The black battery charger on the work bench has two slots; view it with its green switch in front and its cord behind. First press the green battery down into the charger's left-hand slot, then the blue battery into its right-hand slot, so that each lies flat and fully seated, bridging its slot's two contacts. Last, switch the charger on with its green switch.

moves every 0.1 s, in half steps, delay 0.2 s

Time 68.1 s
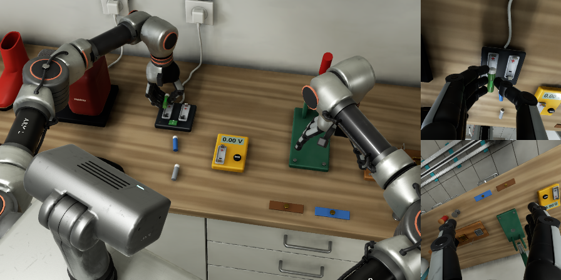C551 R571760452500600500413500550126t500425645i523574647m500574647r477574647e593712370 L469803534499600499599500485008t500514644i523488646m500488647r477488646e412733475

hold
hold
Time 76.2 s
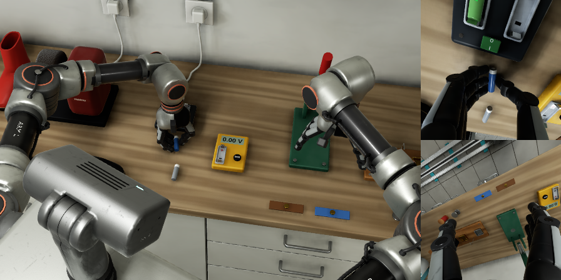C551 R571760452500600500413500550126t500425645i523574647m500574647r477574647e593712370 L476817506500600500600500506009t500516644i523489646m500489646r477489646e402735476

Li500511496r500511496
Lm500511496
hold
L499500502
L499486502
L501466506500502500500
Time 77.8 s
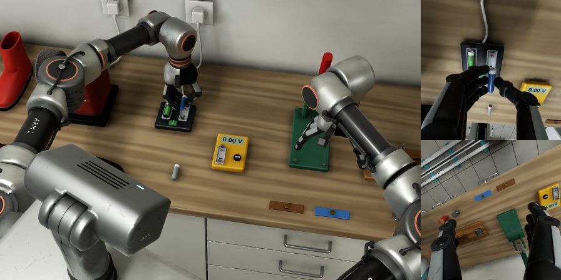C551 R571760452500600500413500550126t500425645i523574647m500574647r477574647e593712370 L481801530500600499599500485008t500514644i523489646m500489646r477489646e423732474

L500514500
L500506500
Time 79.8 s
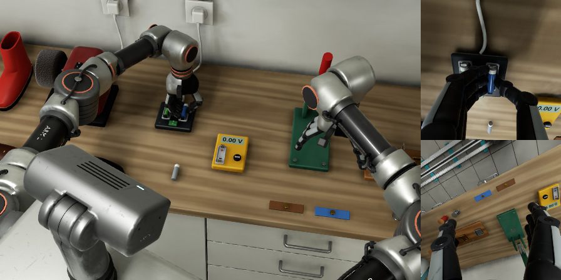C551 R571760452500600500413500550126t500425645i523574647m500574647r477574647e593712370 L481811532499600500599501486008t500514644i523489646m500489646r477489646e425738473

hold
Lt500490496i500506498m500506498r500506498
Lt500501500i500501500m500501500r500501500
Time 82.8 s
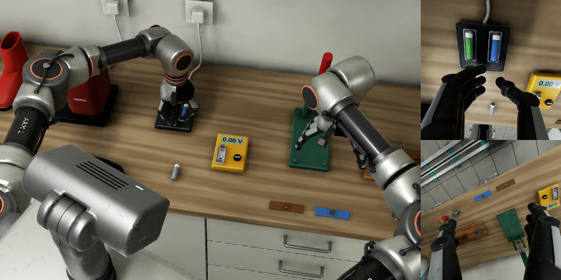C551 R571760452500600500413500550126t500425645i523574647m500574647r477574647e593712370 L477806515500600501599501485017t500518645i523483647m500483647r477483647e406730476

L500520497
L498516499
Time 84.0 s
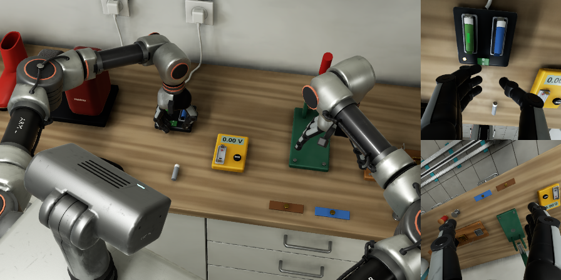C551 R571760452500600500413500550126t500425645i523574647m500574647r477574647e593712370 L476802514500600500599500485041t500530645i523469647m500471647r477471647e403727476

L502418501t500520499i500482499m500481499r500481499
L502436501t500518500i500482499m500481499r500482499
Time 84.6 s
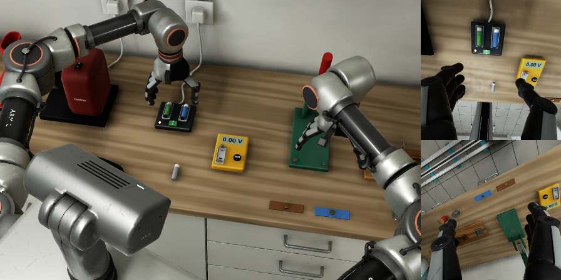C551 R571760452500600500413500550126t500425645i523574647m500574647r477574647e593712370 L476779514500600500599500485106t500562646i523437647m500438647r477438647e402717476

Lt500504500i500496500m500496500r500496500
Lt500502500
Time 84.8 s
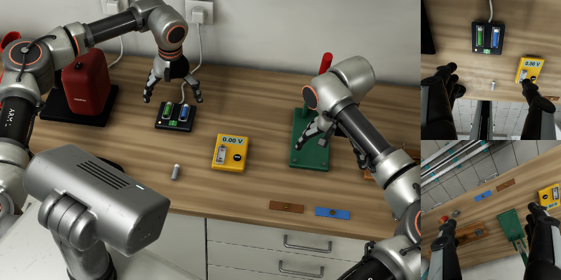C551 R571760452500600500413500550126t500425645i523574647m500574647r477574647e593712370 L476778514500600500599500485126t500573645i523430647m500429647r477429647e402717476

L500500500
hold
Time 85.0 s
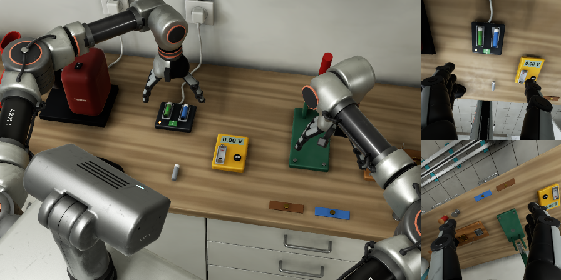C551 R571760452500600500413500550126t500425645i523574647m500574647r477574647e593712370 L476778514500600500599500485126t500575645i523427647m500427647r477427647e403717476

hold
hold
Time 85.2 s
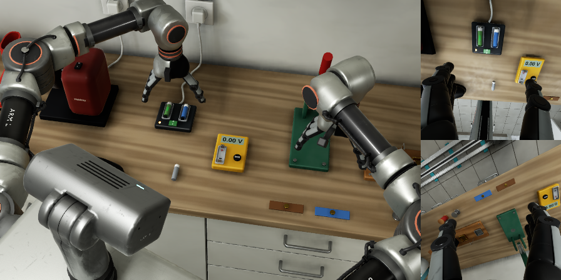C551 R571760452500600500413500550126t500425645i523574647m500574647r477574647e593712370 L476778514500600500599500485126t500576645i523426647m500426647r477426647e403717476

hold
hold
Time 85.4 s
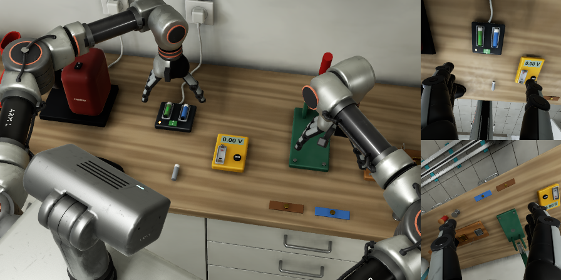C551 R571760452500600500413500550126t500425645i523574647m500574647r477574647e593712370 L476778514500600500599500485126t500576645i523426647m500426647r477426647e403717476

hold
hold
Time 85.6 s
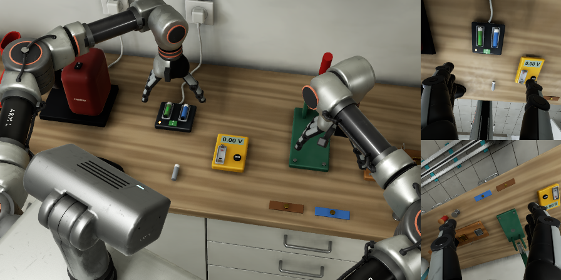C551 R571760452500600500413500550126t500425645i523574647m500574647r477574647e593712370 L476778514500600500599500485126t500576645i523426647m500426647r477426647e403717476

hold
hold
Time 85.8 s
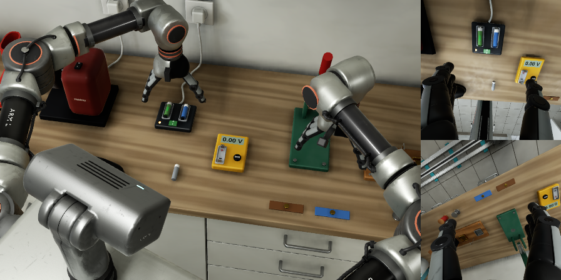C551 R571760452500600500413500550126t500425645i523574647m500574647r477574647e593712370 L476778514500600500599500485126t500576645i523426647m500426647r477426647e403717476

hold
hold
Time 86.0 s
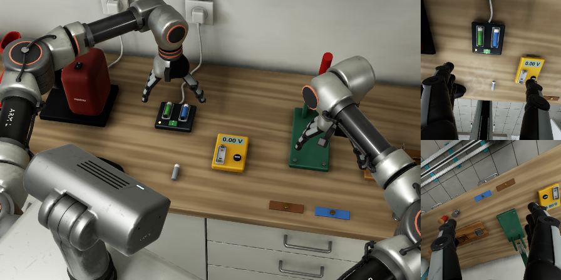C551 R571760452500600500413500550126t500425645i523574647m500574647r477574647e593712370 L476778514500600500599500485126t500576645i523426647m500426647r477426647e403717476

hold
hold
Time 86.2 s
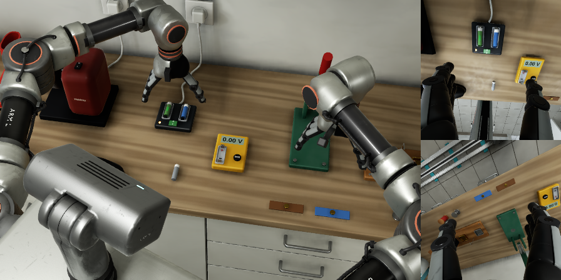C551 R571760452500600500413500550126t500425645i523574647m500574647r477574647e593712370 L476778514500600500599500485126t500576645i523426647m500426647r477426647e403717476

done
